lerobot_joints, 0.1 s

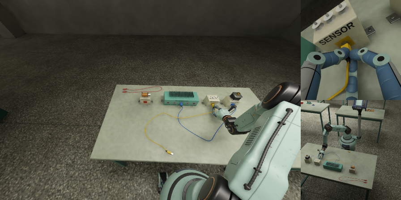R joints 44 57 110 135 61 -20, 526 -321 46, 91 -4 -42, -39 -48 -79, 4, tips 0 -10 146, 5 3 144, -10 9 146. Torso joints 309. Base. Camera 46 212 735, 62 1 -78, 1 -100 0
{"j1.pos": 43.6, "j2.pos": 57.1, "j3.pos": 109.6, "j4.pos": 134.8, "j5.pos": 60.8, "j6.pos": -19.7, "grip.pos": 3, "thumb_x.pos": 0.0, "thumb_y.pos": -10.4, "thumb_z.pos": 146.0, "index_x.pos": 4.6, "index_y.pos": 2.9, "index_z.pos": 144.0, "middle_x.pos": -10.4, "middle_y.pos": 9.2, "middle_z.pos": 146.1, "t1.pos": 309.0, "forward.pos": 0.0, "left.pos": 0.0, "turn_left.pos": 0.0}

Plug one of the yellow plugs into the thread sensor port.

{"j1.pos": 43.4, "j2.pos": 57.0, "j3.pos": 109.8, "j4.pos": 135.5, "j5.pos": 60.6, "j6.pos": -20.1, "grip.pos": 0, "thumb_x.pos": 0.0, "thumb_y.pos": 3.4, "thumb_z.pos": 139.1, "index_x.pos": -8.4, "index_y.pos": -5.1, "index_z.pos": 135.0, "middle_x.pos": 7.6, "middle_y.pos": -3.8, "middle_z.pos": 135.1, "t1.pos": 309.0, "forward.pos": 0.0, "left.pos": -0.1, "turn_left.pos": 0.0}
